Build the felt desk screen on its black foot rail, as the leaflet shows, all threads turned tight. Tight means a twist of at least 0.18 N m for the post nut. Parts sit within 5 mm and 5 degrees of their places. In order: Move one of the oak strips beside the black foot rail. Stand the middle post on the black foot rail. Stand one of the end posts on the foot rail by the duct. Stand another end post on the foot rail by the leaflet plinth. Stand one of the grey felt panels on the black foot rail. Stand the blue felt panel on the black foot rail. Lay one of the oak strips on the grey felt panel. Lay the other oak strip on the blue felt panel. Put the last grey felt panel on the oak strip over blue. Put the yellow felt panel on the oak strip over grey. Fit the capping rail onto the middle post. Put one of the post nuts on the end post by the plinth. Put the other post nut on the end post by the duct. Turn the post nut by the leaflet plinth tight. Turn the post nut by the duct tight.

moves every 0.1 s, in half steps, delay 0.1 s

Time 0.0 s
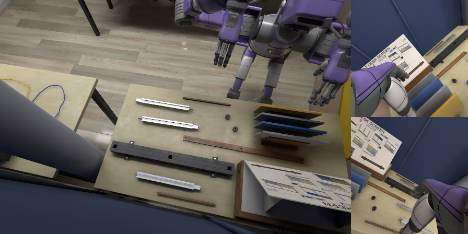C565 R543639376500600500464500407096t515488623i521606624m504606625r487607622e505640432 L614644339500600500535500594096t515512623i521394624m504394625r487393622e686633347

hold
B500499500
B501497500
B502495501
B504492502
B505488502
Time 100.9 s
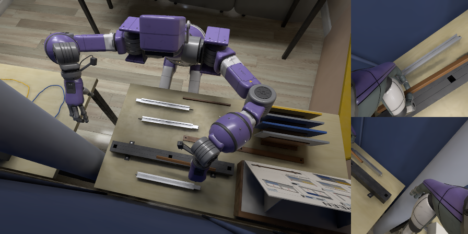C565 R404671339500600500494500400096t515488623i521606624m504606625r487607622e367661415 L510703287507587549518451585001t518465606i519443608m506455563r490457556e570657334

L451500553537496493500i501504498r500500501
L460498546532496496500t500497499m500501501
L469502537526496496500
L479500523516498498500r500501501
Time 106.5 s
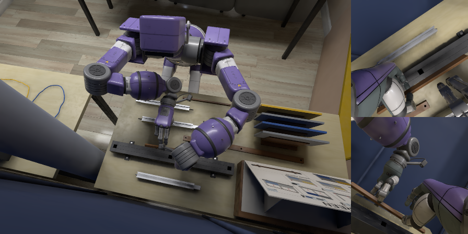C565 R482693310488578439479438425022t515528624i524565625m506565626r490540566e421647354 L499702301509568573512426567001t518466606i518442608m506455565r490462559e556657329

R500502500
R500500500500500500500
hold
R495504497500498498500
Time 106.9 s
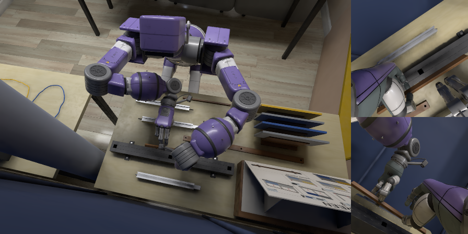C565 R482693310488577438480437425022t515528624i524565625m506565626r490540566e422647354 L499702301509568573512426567001t518466606i518442608m506455565r490462559e556657329

R489512491499496496500
R486518488499494494500
R490518485
R494518485
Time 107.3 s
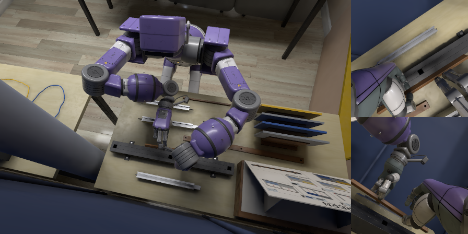C565 R480696308492577437480437425022t515528624i524565625m506565626r490540566e419648355 L499702301509568573512426567001t518466606i518442608m506455565r490462559e556657329

R498518486
R498516488
R498516488
R499512490
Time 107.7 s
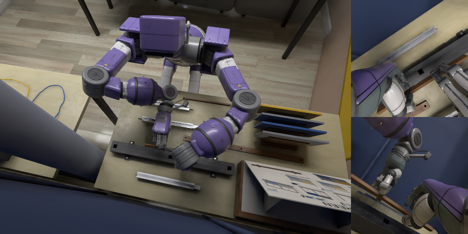C565 R479699305492577437480437425022t515528624i524565625m506565626r490540566e418651354 L499702301509568573512426567001t518466606i518442608m506455565r490462559e556657329

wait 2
R500500500
hold
R500500500t500506500i500496500m500495500
R500500502
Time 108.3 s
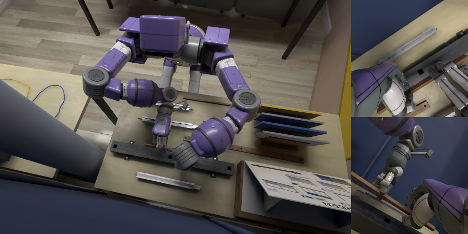C565 R479700304492577437480437425022t515528624i524565625m506565626r490540566e418652354 L499702301509568573512426567001t518466606i518442608m506455565r490462559e556657329

R501498504i500496500m500494500
Rt500505500i500495500m500495500
hold
Rt500501500m500499500
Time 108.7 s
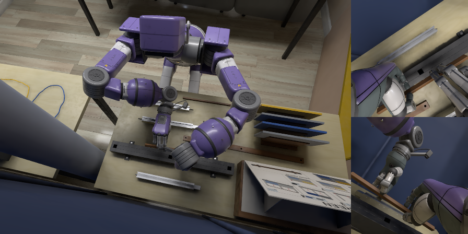C565 R479700305492577437480437425009t515535625i524560625m506558626r490540566e418651354 L499702301509568573512426567001t518466606i518442608m506455565r490462559e556657329

Rt501510496i499496498m500494497r500500499
Rt502520492i498492497m500490495r500500497
Rt502521491i498492496m500489494
Rt502519493m499490495r500500497 Lt500498499i500502499
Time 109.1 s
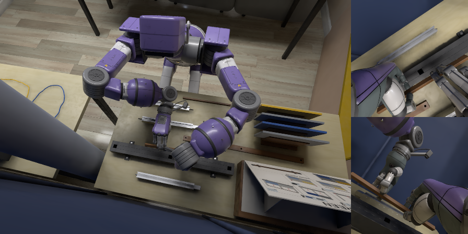C565 R479700304492577437480437425004t516538624i523557625m507557625r490540564e418651354 L499702301509568573512426567001t518466606i518442608m506455565r490462559e556657329

Ri499492497r500500497 Lt500500501i500501500
Rt502520492m499489495 L500498498t500501500i500499500
Rr500500497 Lt500502500i500498500
L500498498t500503499i500497499
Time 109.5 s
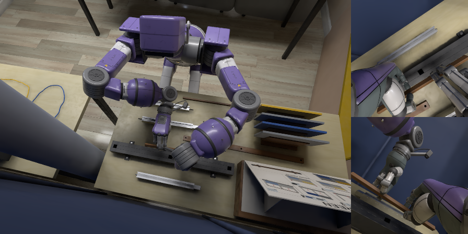C565 R479700304492577437480437425004t516538624i524557624m507557625r490540561e418651354 L499702300509568573512426567003t518466607i518441608m506455565r490462559e556657329

Rt501518493m499490495r500501497 L500498498t500503500i499497499
Rt501517493i498493497r500501497 Lt500508502i499491500m500501503r500499503
Rt501516494 L498498498t500507500i499491500m500501505r500499505
Rt501515494m498491496r500501498 L497496496t499505500m500501507r500498506
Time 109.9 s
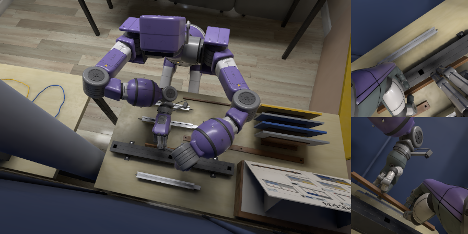C565 R479700304492577437480437425004t516538624i523557624m507557625r490541557e418651354 L499701300509568573512426567011t518472607i518435607m506456567r490462560e556657329

Ri499493498 L499492492t499502499
L500486486m500500504r500499503
Rt501517493r500501500 L499478476
L496474472
